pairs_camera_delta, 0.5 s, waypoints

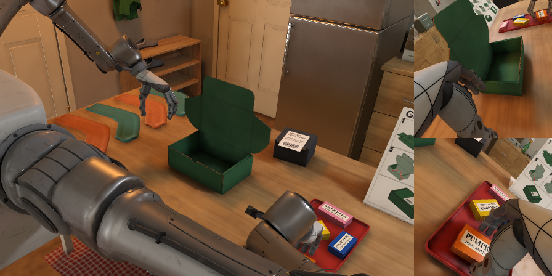R 206 277 865, -3 86 50, 64 -37 68, 59, tips 12 13 134, 25 89 135, 7 89 135, -11 89 132. L -171 -83 1239, -4 94 34, -100 -7 7, 75, tips 11 -5 134, 25 -96 136, 6 -97 135, -12 -98 132. Base. Camera 700, 3 -86 -50

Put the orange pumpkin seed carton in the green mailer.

R: position x=+0 y=+8 z=+4 rotation rx=+0.1 ry=+0.2 rz=-0.2 thumb thumb_x=+0 thumb_y=+1 thumb_z=+0 index index_x=+0 index_y=-1 index_z=+0 middle middle_x=+0 middle_y=-1 middle_z=+0 ring ring_x=+0 ring_y=+0 ring_z=+0 | L: position x=-1 y=+0 z=+0 rotation rx=-0.1 ry=+0.0 rz=+0.0 index index_x=+0 index_y=+0 index_z=+0 middle middle_x=+0 middle_y=+1 middle_z=+0 ring ring_x=+0 ring_y=+0 ring_z=+0 | base forward=+0 left=+0 turn_left=+0.0
